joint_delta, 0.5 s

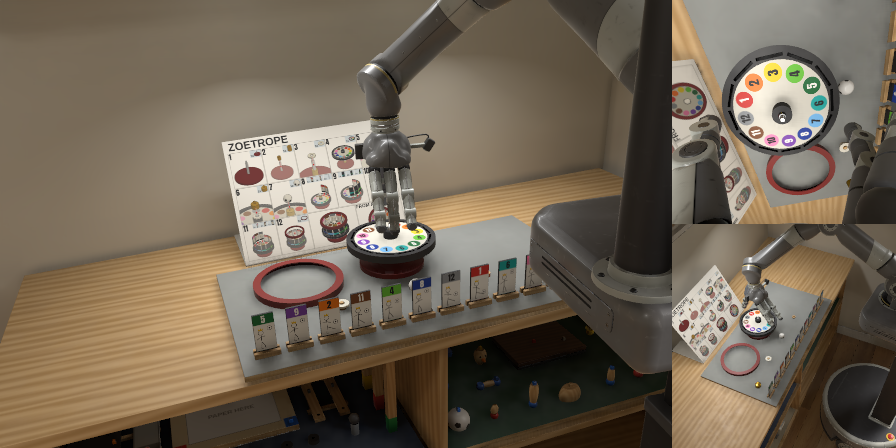R joints -5 54 27 81 -43 63 -151, 648 242 903, -4 0 -100, -99 13 4, 152, tips 0 -93 176, 30 125 157, 0 90 178, -30 125 157. Torso joints 812. Base. Camera -548 529 1414, 91 -13 -40, -17 -98 -7

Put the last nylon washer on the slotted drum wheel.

R460463483558534454685468t500518500i500500500m500477500r500499500 B500500500
